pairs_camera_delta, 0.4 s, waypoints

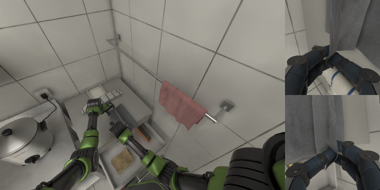R -125 228 872, 23 -9 97, 58 -78 -21, 0, tips 0 -2 145, 12 6 148, -12 4 148. L -263 94 992, 39 -10 91, -51 80 31, 0, tips 0 4 146, 12 -5 148, -12 -5 148. Base. Head -8 48. Camera 1140, 0 -67 -75

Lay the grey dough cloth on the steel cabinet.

R: position x=-6 y=+20 z=+14 rotation rx=+0.7 ry=+0.7 rz=-0.5 thumb thumb_x=+0 thumb_y=+16 thumb_z=-9 index index_x=+0 index_y=-16 index_z=-8 middle middle_x=+0 middle_y=-16 middle_z=-9 | L: position x=-8 y=+17 z=+17 rotation rx=+0.1 ry=+0.1 rz=-0.1 grip=+1 thumb thumb_x=+0 thumb_y=-18 thumb_z=-10 index index_x=+0 index_y=+17 index_z=-9 middle middle_x=+0 middle_y=+15 middle_z=-8 | base forward=+0 left=+0 turn_left=+0.0 | head pan=-0.1 tilt=+0.0
